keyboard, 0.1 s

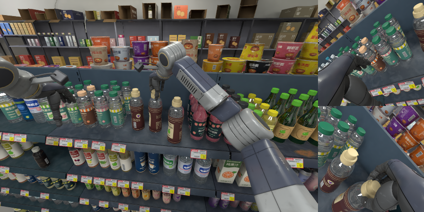R -20 249 567, -5 99 13, -32 -14 94, 35, tips 16 21 124, 21 70 126, 3 71 125, -12 64 122, -28 66 109. L -324 235 395, -3 98 20, 15 21 -97, 96, tips 15 12 123, 21 -106 124, 4 -106 125, -13 -107 122, -28 -104 102. Camera 458, 0 48 88, 100 0 0

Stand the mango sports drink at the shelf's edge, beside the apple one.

R> a1 r3 s7 x15 thumb 0 3 -1 index 1 -2 0 middle 1 -1 0
